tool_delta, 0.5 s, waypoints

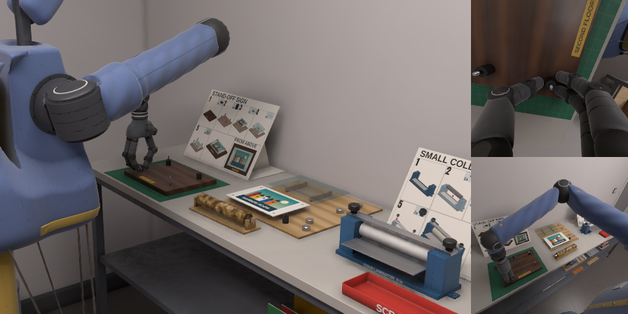R -346 721 2300, 0 100 0, -69 0 -73, 21, tips 0 -23 177, 15 21 178, -15 21 178. Camera 766, 0 29 96, 100 -1 0

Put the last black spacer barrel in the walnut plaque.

R510499469500500500506t500497500i500503500m500502500
